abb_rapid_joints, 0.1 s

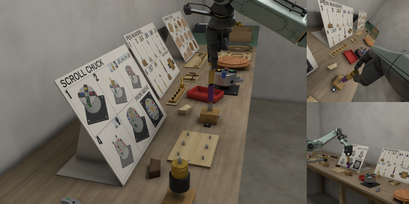R joints 24 26 90 -38 -103 64, 563 -347 220, 0 -1 -100, -20 -98 1, 7, tips 14 36 149, 26 71 150, 8 54 83, -13 50 75. Torso joints 785. Base. Camera 767 598 468, -1 -92 -38, -100 2 -2
MoveAbsJ [24.3,26.3,89.8,-37.5,-103.4,63.9], vmax, fine, tool0;
g_MoveTo 7.3;
Set_thumb [14.2,36.1,148.6];
Set_index [25.7,71.0,150.0];
Set_middle [8.4,54.1,83.3];
Set_ring [-13.5,50.2,74.7];
Set_torso [785.2];
Set_base [0.0,0.0,0.0];

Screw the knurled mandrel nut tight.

MoveAbsJ [24.2,26.4,89.7,-37.5,-103.4,64.0], vmax, fine, tool0;
g_MoveTo 0.0;
Set_thumb [21.6,43.2,146.7];
Set_index [21.8,65.8,148.1];
Set_middle [8.4,54.0,83.0];
Set_ring [-13.4,50.2,74.8];
Set_base [-0.1,0.0,0.0];
